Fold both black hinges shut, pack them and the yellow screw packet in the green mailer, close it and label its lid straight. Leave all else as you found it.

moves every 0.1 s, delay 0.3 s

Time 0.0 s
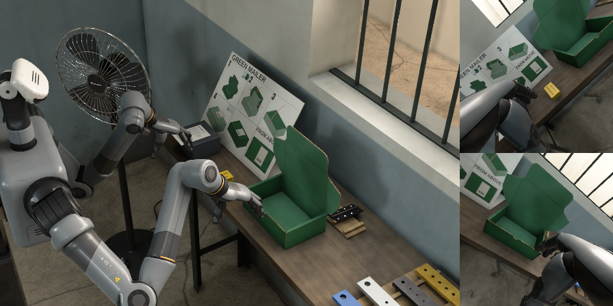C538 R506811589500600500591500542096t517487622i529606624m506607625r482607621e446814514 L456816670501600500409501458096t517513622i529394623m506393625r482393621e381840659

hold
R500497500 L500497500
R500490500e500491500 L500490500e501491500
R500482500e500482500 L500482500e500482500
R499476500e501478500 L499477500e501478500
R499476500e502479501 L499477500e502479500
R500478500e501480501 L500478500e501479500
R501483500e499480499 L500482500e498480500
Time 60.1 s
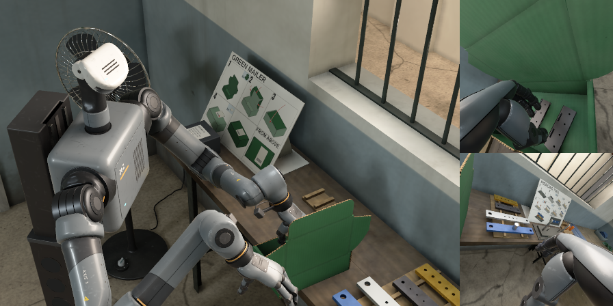C538 R524796504500600500598500479096t517487622i529606623m506607625r482607621e431800481 L547832579488599504407488536031t517474623i526425624m506430625r485430621e483817654

L504493517498516498500t500494499i500504499m500502500
L504493517498516497500t500501500i500502500m500501500
L504494517498516497500t500498500m500502499
L504495518498516498500t500504501m500499500
L505497518498516498500m500499500
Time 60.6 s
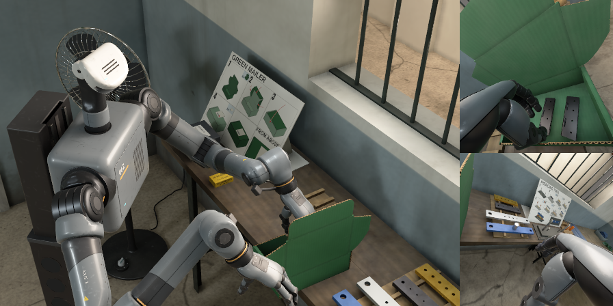C538 R524796504500600500598500479096t517487622i529606623m506607625r482607621e431800481 L549827588494600503423493563025t517472623i526431624m506431625r485431621e483814665

L507500516498516498500
L508504514498515499500
L506503508498509499500
L502501503
L500500500500500500500
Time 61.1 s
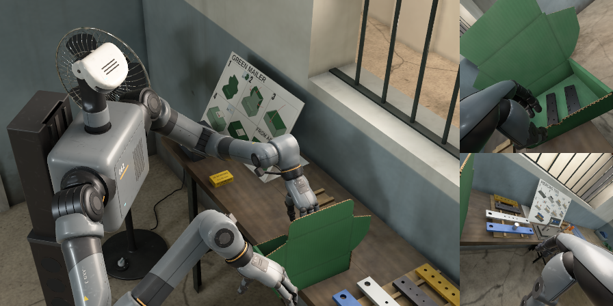C538 R524796504500600500598500479096t517487622i529606623m506607625r482607621e431800481 L552826597500600501446499584028t517475623i526431624m506431624r485431621e481811675

hold
L500502500t500497500i500502500m500502500r500502500
L500512500500501500500t500496500i500504500m500504500r500504500
L500523501t500495500m500504500r500504500
L500529501t500496500i500504500m500504500r500504500
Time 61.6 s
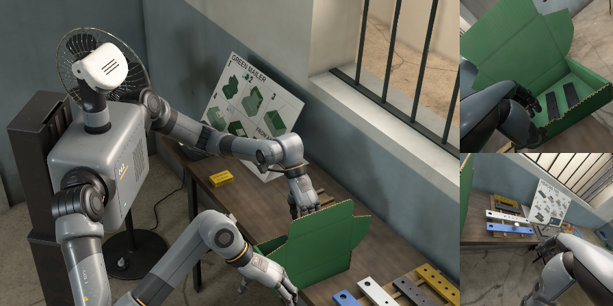C538 R524796504500600500598500479096t517487622i529606623m506607625r482607621e431799481 L553826598500600500450501587028t517475624i526431624m506431624r485431621e481811676

L500529500t500496500i500504500m500504500r500504500
L500518500t500496500i500504500m500504500r500504500
Lt500496500i500504500m500505500r500504500
L500500500t500496500i500504500m500505500r500504500
Lt500496500i500504500m500505500r500504500
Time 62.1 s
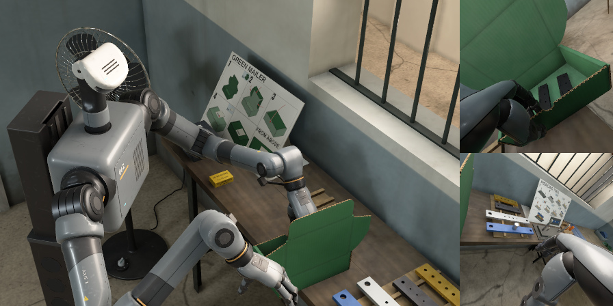C538 R524796504500600500598500479096t517487622i529606623m506607625r482607621e431799481 L554839598500600500451500587016t517469624i525437624m506437624r486437621e478813676

Lt500496500i500504500m500505500r500504500
Lt500496500i500504500m500505500r500504500
Lt500498500i500505500m500505500r500504500
Lt500501500i500505500m500504500r500505500
Lt500499500m500501500
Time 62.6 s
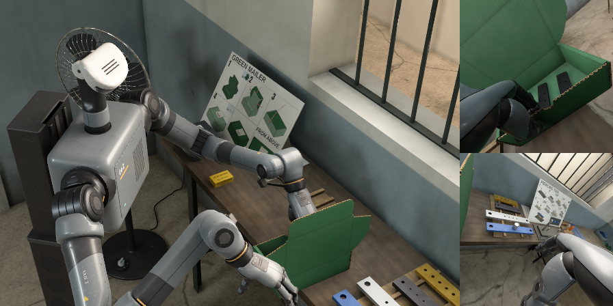C538 R524796504500600500598500479096t517487622i529606623m506607625r482607621e431799481 L554839598500600500451500587004t517463624i524442625m506444625r487443621e478814676

L498500501501499500500t501486496i500505498m500503498r500501499
L493500506501493500500t503474489i499510494m500506496r500503499
L487500510500487500500t504467484i499515492m500509495r500504498
L483499512500484500500m500510495
L482499512500482500500m500511495r500506498
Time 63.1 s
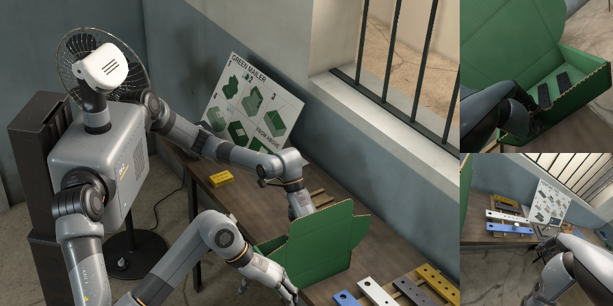C538 R524796504500600500598500479096t517487622i529606623m506607625r482607621e431799481 L553839599500600500450500586000t517462624i524447624m506446625r487446621e477814676

L482499512500481500500
L482500511500481500500
L482500510500482501500i499516492
L483499508500482501500
L483500508501481500500
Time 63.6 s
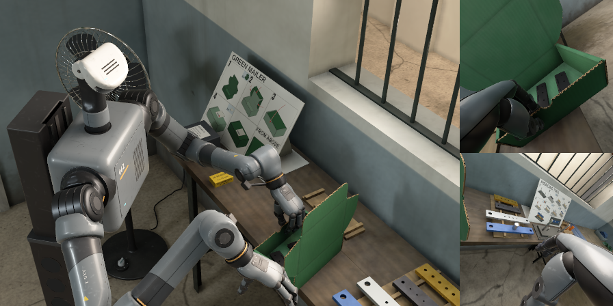C538 R524796504500600500598500479096t517487622i529606623m506607625r482607621e431799481 L544839605501600500425500566000t517460623i524447624m506446625r487446621e465819680

L484500507501481500500
L485499506500482500500
L485500506500482500500
L485500506501481501500
L486500505501481501500
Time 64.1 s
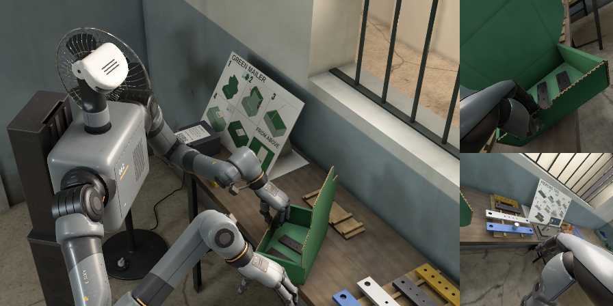C538 R524796504500600500598500479096t517487622i529606623m506607625r482607621e431799481 L535839610501600500406501535000t517460623i524447624m506446625r487446621e454824679

L487500504500482500500
L488499503500482500500
L489499503501481500500
L490500503501481500500
L491500503500482501500t505471486i499516493r500506497
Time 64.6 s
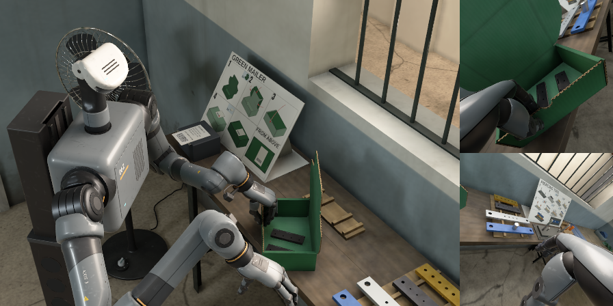C538 R524796504500600500598500479096t517487622i529606623m506607625r482607621e431799481 L527839613500600500400500501000t517460623i524447624m506447625r487447621e446827674

L492500502500482501500
L492500502501481500500
L493499502501483500500t504477490i499512495m500508496r500504498
L496499501500490500500t501492498i500504499m500503499r500501500
L499500500500496500500t500501500i500499500m500499500r500499500
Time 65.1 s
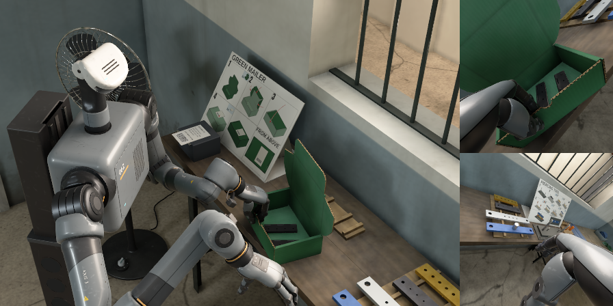C538 R524796504500600500598500479096t517487622i529606623m506607625r482607621e431799481 L522839614500600500406500466000t517460623i524447624m506447625r487447621e443830666

Lt500501500i500499500m500498500r500498500
Lt500501499i500498499r500498500
Lt500501499i500498499m500498499r500497500
Lt500505500i501494500m500493500r499493500
Lt500512500i501488501m500488500r499492499
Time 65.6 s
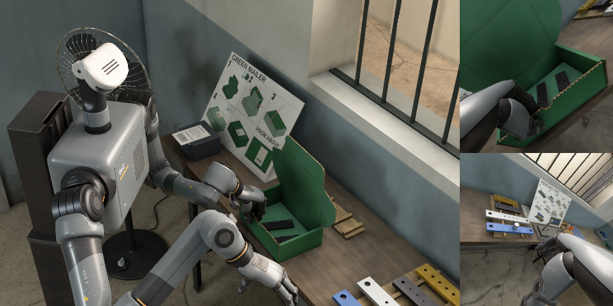C538 R524796504500600500598500479096t517487622i529606623m506607625r482607621e431799481 L520839615500600500412500453002t517463624i524445624m506445625r487446621e442831662

Lt500511500m500489500r499491500
Lt500507500r499492500
hold
Li500499500
hold
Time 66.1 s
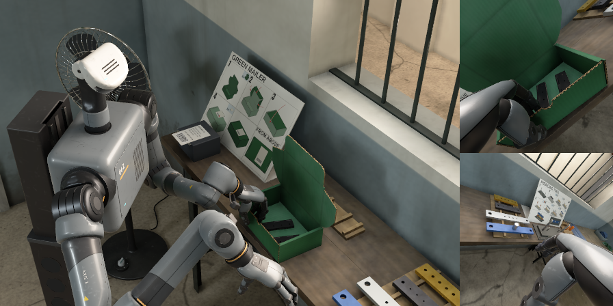C538 R524796504500600500598500479096t517487622i529606623m506607625r482607621e431799481 L520839615500600500412500453024t517473623i525434625m506434624r486436621e442831662

hold
L500498500
L500489500
L500478500
L500469500e512501483
L502465500500501500500t500503500i500497500m500497500r500497500e505503466
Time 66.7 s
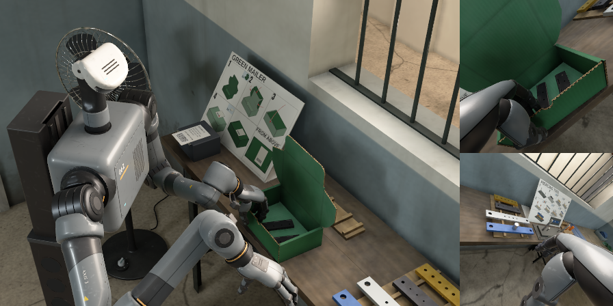C538 R524796504500600500598500479096t517487622i529606623m506607625r482607621e431799481 L520838615500600500412500453026t517475623i525432625m506432624r486432621e443831661

L508473504500503498500t500508500i501491500m500491500r499492500e502502473
L512484506501505497500t500514500i501486500m500486500r499488500
L502486502501507499500t500517500i502483500m500483500r499486501
L490485496500507502500t500518500i502483500m500483500r499484501e497501480
L490490495t500518500i502484500m500483500r498482500e492501476
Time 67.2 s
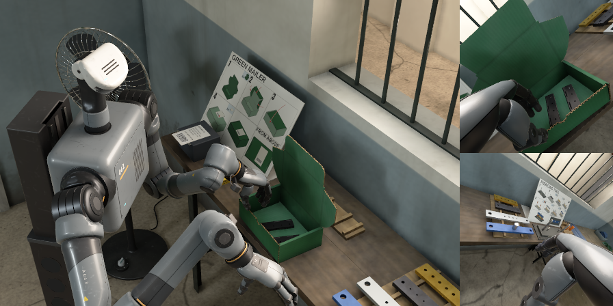C538 R524796504500600500598500479096t517487622i529606623m506607625r482607621e431799481 L523824616502600500410502456036t517479624i526427625m506427624r485427621e446832651

L496496497500501501500i501489500
hold
hold
hold
hold
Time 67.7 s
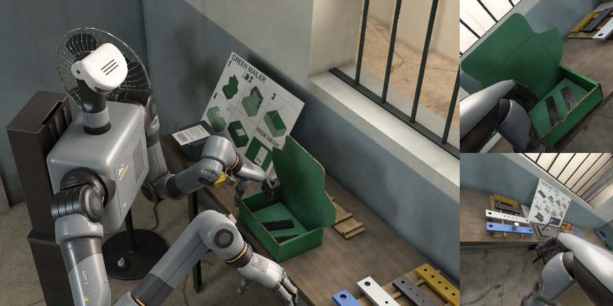C538 R524796504500600500598500479096t517487622i529606623m506607625r482607621e431800481 L520819614500600500407500463085t517504624i528403625m506403625r483403621e446832645

B499500503
B497500513
B493500527
R500499502 L499500502 B490500542
R500499503 B487499553
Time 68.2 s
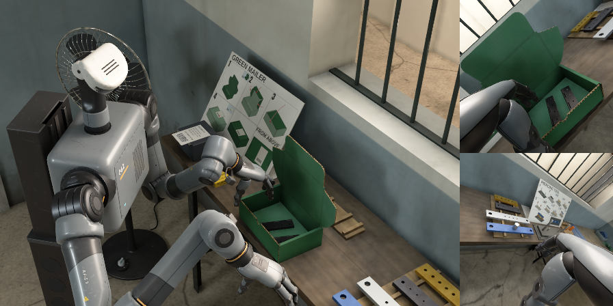C538 R524796505500600500598500479096t517487622i529606623m506607625r482607621e431800481 L520819615500600500407500463087t517505624i528402625m506402625r483402621e446832645

L499500502 B484499562
R500499501 B482499568
B482499571
L499499500500499500500 B481499574
B481499572
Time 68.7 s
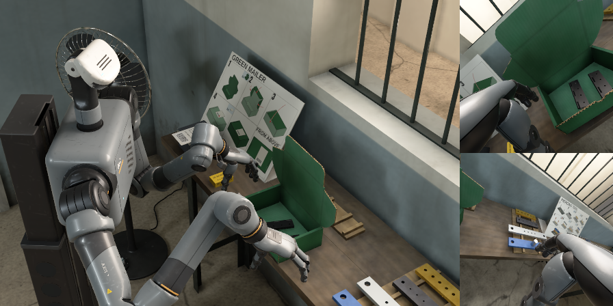C538 R533796530500600500600500498096t517487622i529606623m506607625r482607621e444800487 L508819637500600500416500446087t517505624i528402625m506402625r483402621e431832652

B483499569
B485499562
B486499552
B489499540
B493499527
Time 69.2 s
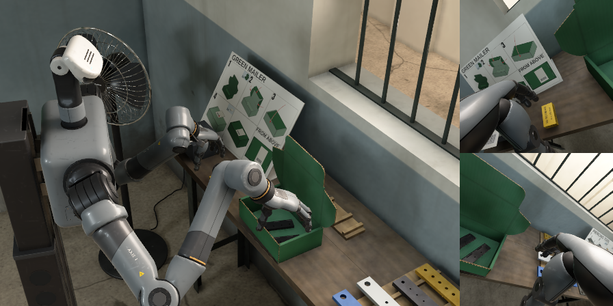C538 R536796567500600500597500525096t517487622i529606623m506607625r482607621e463799502 L483819664500600500434500425087t517505624i528402625m506402625r483402621e406832657

R500500498 L501500499 B497500513
R501501498 L502501499500501500500
hold
hold
L500499500
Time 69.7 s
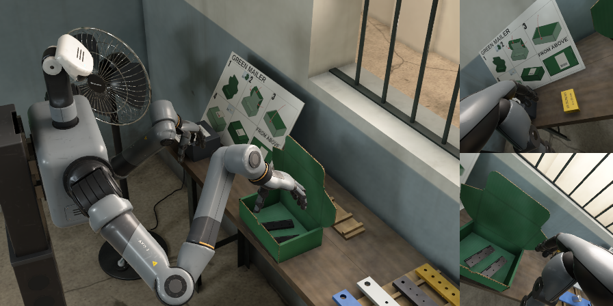C538 R535795582500600500594500535096t517487622i529606623m506607625r482607621e470799512 L471819673500600500443500418087t517505624i528402625m506402625r483402621e393832657

hold
hold
hold
L512514502500507500500
L525527504500514501500
L532530502500516501500e497498527
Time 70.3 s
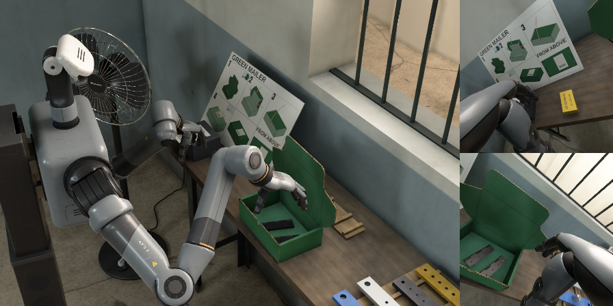C538 R535796582500600500594500535096t517487622i529606623m506607625r482607621e470800511 L472819672500600500442500419087t517505624i528402625m506402625r483402621e393832657

L536528501500517499500e502494542
L538526506499517499500e506493535
L536522510499515499500e509494521
L522512507499509499500
L507504502
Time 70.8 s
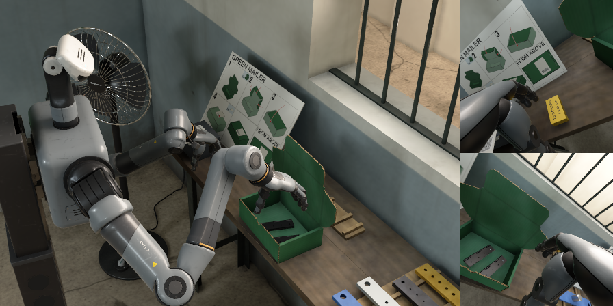C538 R535796582500600500594500535096t517487622i529606623m506607625r482607621e470800511 L485830673499600501425500434087t517505624i528402625m506402625r483402621e392831668

hold
L499500500500500499500
hold
L500502500
L500514499
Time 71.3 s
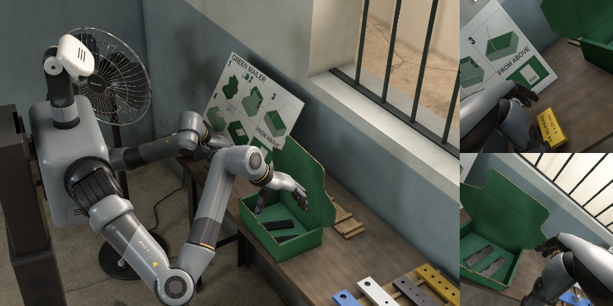C538 R535796582500600500594500535096t517487622i529606623m506607625r482607621e470800512 L495836676499600500416499446086t517505624i528402625m506402625r483402621e395830673

L500526499
L500526500
L500519500
L500513499
L500507499
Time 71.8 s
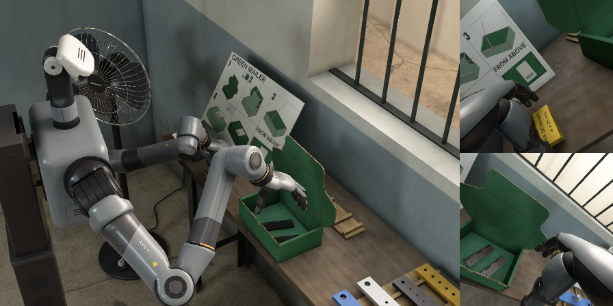C538 R535796582500600500594500535096t517487622i529606623m506607625r482607621e470799512 L495842676500600500416500446086t517505624i528402625m506402625r483402621e392830673

L500503500
hold
hold
Lt500497500i500502500m500503500r500502500
Lt500492500i499508500m500509500r501508500
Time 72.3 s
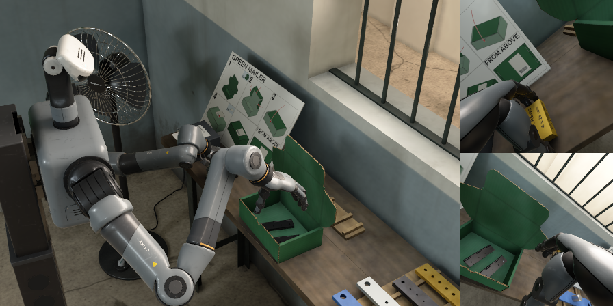C538 R535796582500600500594500535096t517487622i529606623m506607625r482607621e470799512 L495849676500600500416500446086t517505624i528402625m506402624r483402621e390831672

Lt500488500i499511500m500513500r501512500
Lt500489500i499511500m500513501r501511500
Lt500497500i500501500m500501500r500505500
Lt500494500i500502500m500501500r500502500
Lt500490500i500504500m500502500
hold
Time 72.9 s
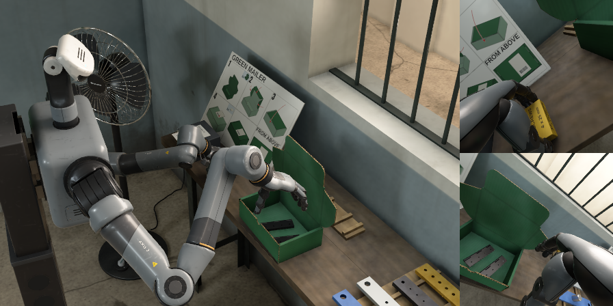C538 R535796582500600500594500535096t517487622i529606623m506607625r482607621e470799512 L495849676500600500416501446067t517495624i527412625m506411625r484414621e390831672

Lt501489500i500507500m500505500r500502500
Lr500503500
hold
hold
hold
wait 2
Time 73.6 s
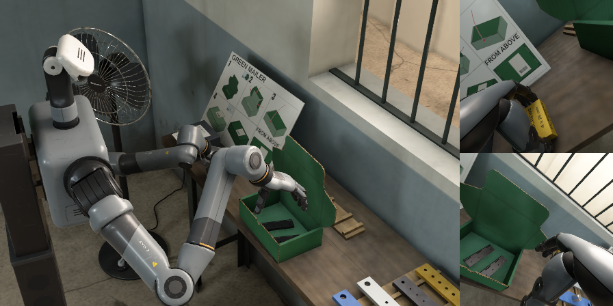C538 R535796582500600500594500535096t517487622i529606623m506607625r482607621e470799512 L495849676500600500416500446066t517494624i527412625m506411624r484418621e390831672

L500497500
L500492500
L500484500
L500479500
L500485500
hold
L500499500
hold
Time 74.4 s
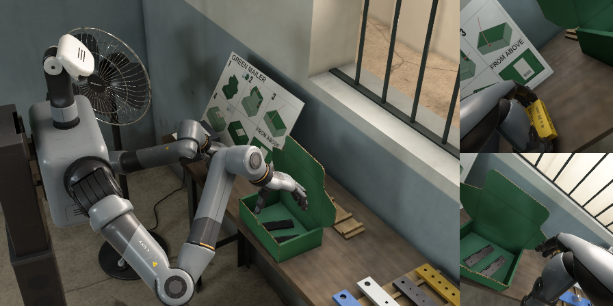C538 R535796582500600500594500535096t517487622i529606623m506607625r482607621e470799512 L495843676500600500416500446066t517494624i527412625m506411624r484418621e392830672

Rt500502501i500498501m500497500r500497500 L501496499500501500500
Rt500508502i499492501m500492500r501492500 L505481496501507500500
Rt500511501i499489501m500488500r501488500 L510467492503514501500
Rt500510501i499489500m500488500r501489500 L513465482503517502500
Rt500512500i499489500m500488500r501488500 L515469472502517502500e530491506
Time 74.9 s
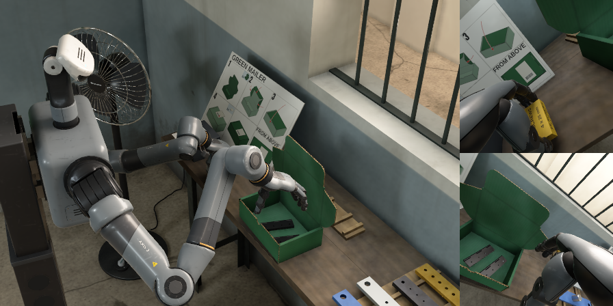C538 R535796582500600500594500535096t517488622i529605624m506606625r482605621e470799512 L496840675500600500415500448066t517494624i527412625m506411624r484418621e393830673

Rt500512500i499488500m500488500r501488500 L516476465501516501500
Rt500512500i499488500m500488500r501488500 L516482461501516501500
Rt500512500i499488500m500488500r501488500 L517487460501517501500e526487507
Rt500511500i499488500m500488500r501488500 L518491460501517500500e526486509
Rt500510500i500495500m500490500r501494500 L520494461500517500500e525487501
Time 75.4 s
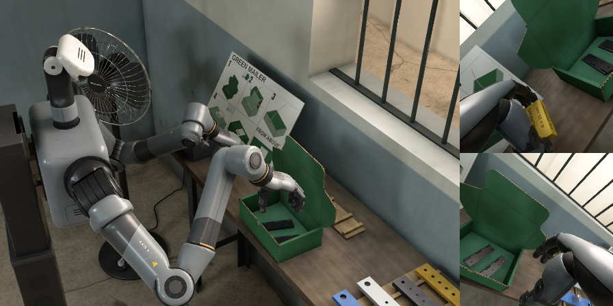C538 R535796582500600500594500535063t517506624i527586625m506587625r484586621e470799512 L504824662498600505403499476066t517494624i527412625m506411624r484418621e408826676

Rt500508500i500495500m500495500r500495500 L521497460499517500500e526484503
Rt500502500i500497500m500497500r500497500 L522499460499516500500e525483502
Rt500499500i500499500m500499500 L524502462499516500500e525482501
Rt500505499i500496499m500497499 L526505463498517500500e525480500
Rt500502500i500499500m500499500 L526508465498517500500e525478501
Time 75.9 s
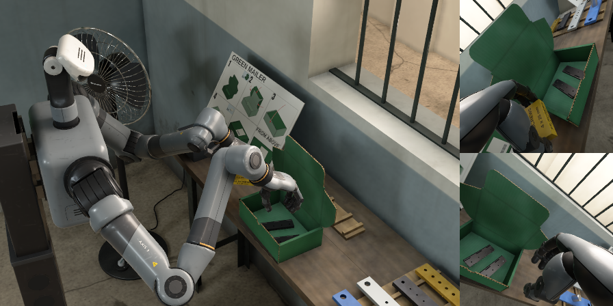C538 R535796582500600500594500535035t517521624i526573625m506572625r485574621e470800512 L514820639499600507400498509066t517494624i527412625m506411624r484418621e423818677

Rt500505499i500497500m500499500 L527511466497516500500e525476500
Rt500499500i500501500m500501500 L529514469497516500500e525474500
L530519473497516500500e523473498
Ri500501500 L528525478496516499500e521472498
L522532490496516499500e514480500
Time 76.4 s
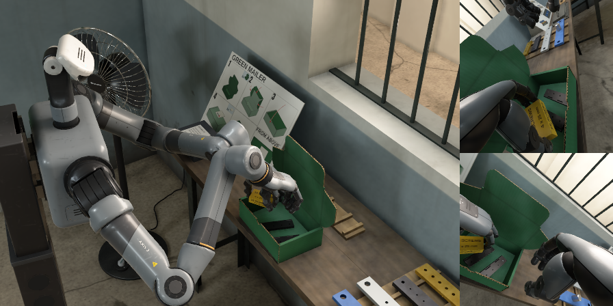C538 R535796582500600500594500535030t517524623i526570625m506570624r485572621e470799511 L529824619499600506408497540066t517494624i527412625m506411624r484418621e437806677

L515536502496515499500e506493497
L508531504496509500500
L502523502
L499515501
R500500500500499500500 L499510500500500499500t501492500i500505500m500504500
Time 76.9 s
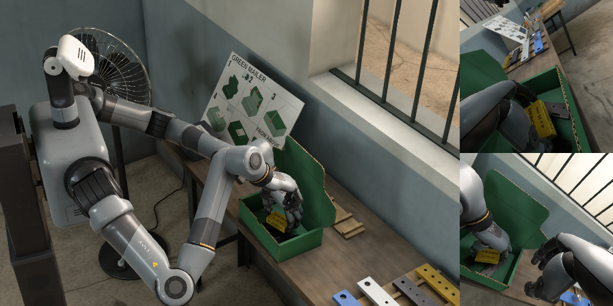C538 R535796582500600500594500535032t517523623i526571625m506571624r485572621e470800511 L541840612499600501424499565066t517494624i527412625m506411624r484418621e447794675

R503501502500493497500 Lt500497500i500502500m500501500
R506502503501486495500 Lt500501500i500499500m500499500r500499500
R506505503501483495500 Lt500501500i500498500m500498500r500498500
R505509502501483494500 Lt500502500i500498500m500497500r500497500
R505510502501484494500 Lt500502500i500497500m500497500r500497500
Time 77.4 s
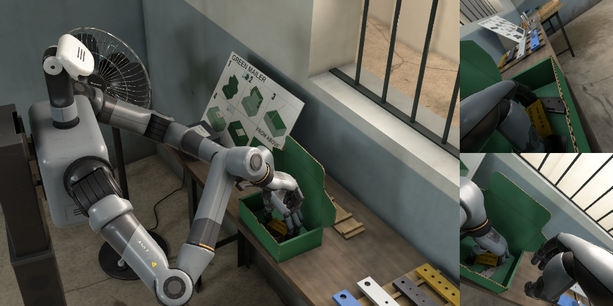C538 R536796583503600500591497542032t517523623i526571625m506571624r485572621e470799511 L541846612500600500425500566067t517495624i527412625m506411624r484418621e446796674

R504510502501484495500 L500499500t500506500i501495500m500493500r499493500
R504510502502483495500 L500489500t500505500m500493500r499490500
R505511502502483494500 L499476500500499500500t500496500i500504500m500503501r500504500
R504511502501483494500 L494466501500492498500t500488500i499511500m500512500r501511500
R503510501501483494500 L489462503500485497500t500488500i499512500r501511500
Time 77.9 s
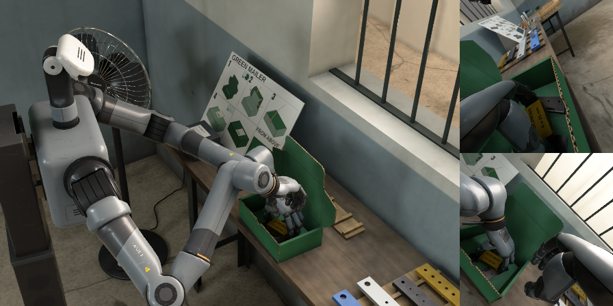C538 R539801584512599504572488569032t517523623i526571625m506571624r485572621e465802508 L541845612500600500425500566077t517500624i528407625m506406624r484412621e446796674

R503509502501483494500 L486460506500483496500t500489500i499512500m500512500r501510500
R504510502501484495500 L487460509500482496500t500489500i499512500m500512500r501512500
R505511502501484495500 L489462513500482497500t500490500i499512500m500512500r501511500
R505511501501483494500 L491463516500482497500t500491500i500505500m500512500r501506500
R505510502501483494500 L494463518500482497500t500492500i499505500m500505500r500503500
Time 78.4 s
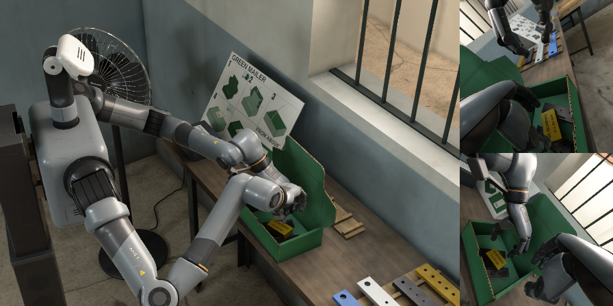C538 R542806585521597512543480588032t517523623i526571625m506571624r485572621e461803506 L536825614506600500412505548052t517487624i527421625m506418624r485422621e444796680

R504510502501483495500 L496462519500482497500t500497500m500504500
R504511502501483495500 L498462518500482497500t500497500
R504511501501484494500 L501461515500482497500t500497499i500503499m500503499e511485499
R504511501501484494500 L504459509500482498500t500498500i500501500m500501500e515480494
R504510501501483495500 L507458505500482498500t500499500
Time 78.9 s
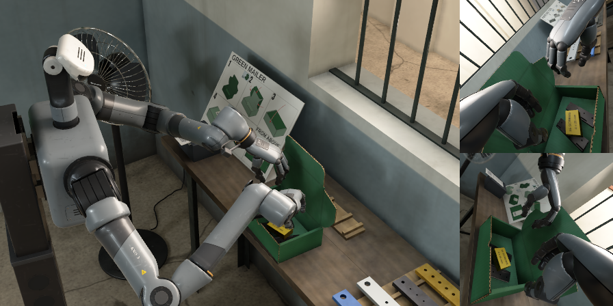C538 R544812587525594522511475596032t517523623i526571625m506571624r485572621e462803507 L532804623512599502402512515029t517476624i526431625m506431625r486432621e442795685

R504511501501483495500 L511460500500482497500
R504512501501483494500 L516462497500482497500
R503511500500483494500 L523467497500482498500e521466476
R503511500500483495500 L530473499500482497500e518459481
R503512501501483495500 L535486507500482497500e514459485
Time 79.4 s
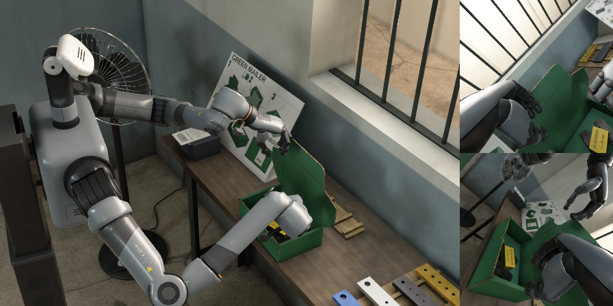C538 R547818588527591532477474594032t517523623i526571625m506571624r485572621e466803511 L536782627516599505403517481026t517474624i525432625m506432624r486432621e450785680

R502511501501485495500 L535497513499483497500e508467488
R501506501500491497500 L522500511499490498500e504482492
Le501495498
L499501501500500499500
hold
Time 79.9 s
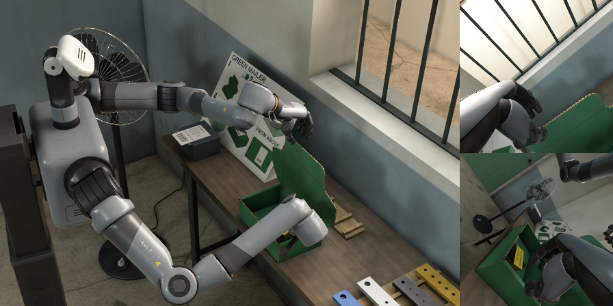C538 R548824588525588542447476582032t517523623i526571625m506571624r485572621e472802517 L553773630518598510416520450026t517474624i525432625m506432624r486432621e459765669

R500500500500500500500
hold
R500500500 L501501500
hold
hold
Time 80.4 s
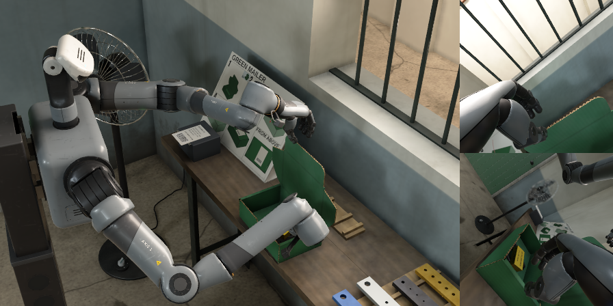C538 R548824589524588542446476581032t517523623i526571625m506571624r485572621e473802517 L554773630518598510416521450026t517474624i525432625m506432624r486432621e459764669

hold
hold
R501514500t500502500i500498500m500498500r500497500 L500510499t500498500i500502500m500502500r500502500e499500504
R502528501t500504500m500499500r501494500 L500519499500501500500t500495499i500504499m500501500r501506500e498500509
R501532501t501514497i499493498m500497499 L500525500t500498500i500503500m500502500r500503500e498505508
R500528500t500503500i500496500m500496500 L500527501t500496500i500505500m500505500r501506500
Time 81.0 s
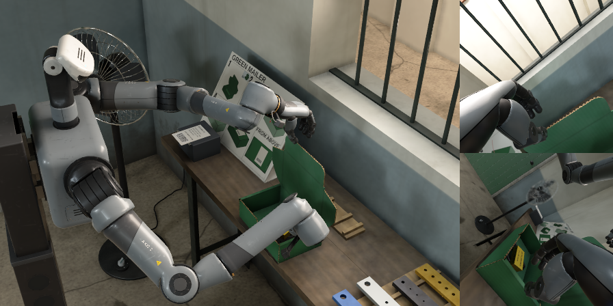C538 R548824589524588542446476581032t517523623i526571625m506571624r485572621e473802517 L554773630518598510416521450026t517474624i525432625m506432624r486432621e459764669

R500517500t500502501i500497501r500494500 L500524501r501506500
Rt499498502i500499501m500497501 L500518500t500496500i500505500m500505500
Rt500501501i500496501m500496501r501494500 L499510500t500496500i499505500m500505500r501506499
Rt500504500i499494500m500496500r501494500 Lt500496500i500505500m500505500r501506499
Rt500506500m500495500r501494500 L500500500t500496500i499506500m500505500r501506500
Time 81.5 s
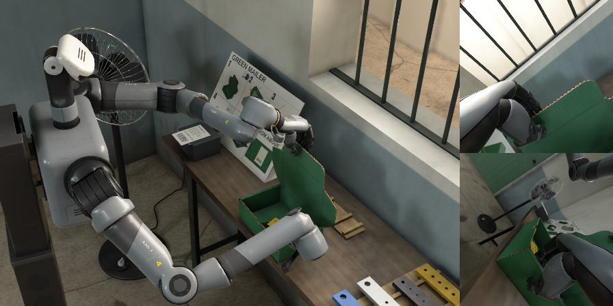C538 R549838589524588542446476581020t517529623i525566624m506567624r486565621e471805520 L554786630518598510416521450016t517470623i525438625m506437625r486439622e458768672

Ri499493500m500495500r500500499 Lt500496500i499506500m500505500
Rt500505500i499494500m500495500 Lt500500501i499505500m500505500r500501500
Rt500500499i499493500m500495500 L501500500501500499500t500498499i500502499m500501499r500502499
Ri500498499m500494500 L509501505503500494500t502485495i499508496m500503498r500504498
R500500500t501513496i499491496m500497498r500499500 L517503510506500489500t503473488i499514493m500505496
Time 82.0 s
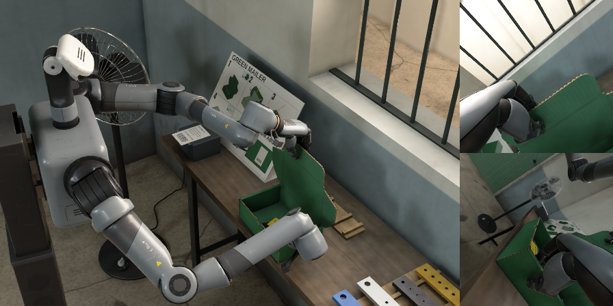C538 R549838589524588542446476581010t517533624i525559625m506561625r486559622e471805520 L554789630518598510416521450004t517465624i524445625m506444625r487446622e457769672

Rt503527490i499485493m500495496r500497499 L518505511508499486500t504468484i499517491m500507496r500506498
Rt505536484i498480491m500493495r500496499 L515506509509499484500t504469485
Rm500492496 L511507507509500483500m500508497r501507497
Rt505532485m500491496r500496499 L508509506509500483500t505471486r501508496e497506506
R499500500500499500500i498479490r500495498 L507511506509500483500m500508496
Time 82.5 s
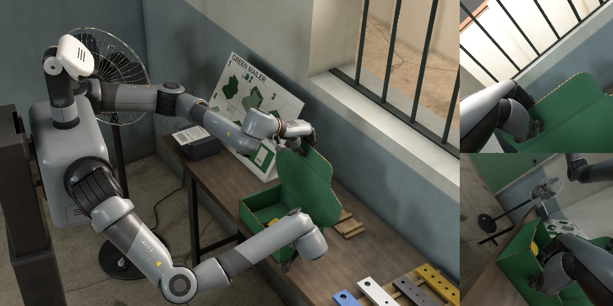C538 R549838589525588542446476581005t516535623i524556625m506557624r486560621e471805520 L560789633532593518420536453000t516462623i524448624m506447623r487446622e457770672

L506512505509500483500
L505513505509499483500
L503514504509499483500
L500514502508500484500
L498514501507500485500
